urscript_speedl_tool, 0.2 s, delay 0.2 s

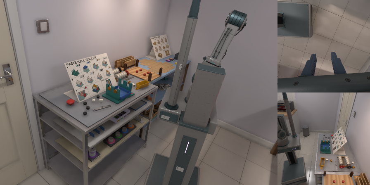R 650 564 1398, 0 100 0, 18 0 98, 34. Base. Camera 804, 6 48 88, 99 -12 0

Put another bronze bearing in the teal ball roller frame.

speedl(in_tool([0.000, 0.000, 0.000, 0.00, 0.00, 0.00]), a=5)
rq_move(175)
set_base([0.121, 0.002, 0.16])
